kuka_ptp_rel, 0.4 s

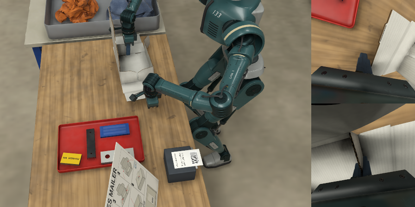R joints 96 37 -117 93 96 -56 53, 503 -160 819, 8 16 -98, 1 -99 -16, 2. L joints 74 59 -83 102 -89 75 -137, 453 243 845, 0 -25 -97, 3 -97 25, 0. Torso joints 351. Base. Camera 625 1286 2112, -12 -63 -77, -98 18 0

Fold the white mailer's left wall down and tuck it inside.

R: PTP_REL {A1 0.33, A2 -2.79, A3 -1.26, A4 -0.89, A5 -2.00, A6 -1.91, A7 2.40}
R: GRIP(0.0)
L: PTP_REL {A1 3.50, A2 -2.32, A3 2.06, A4 0.47, A5 1.91, A6 4.50, A7 3.29}
L: GRIP(1.0)
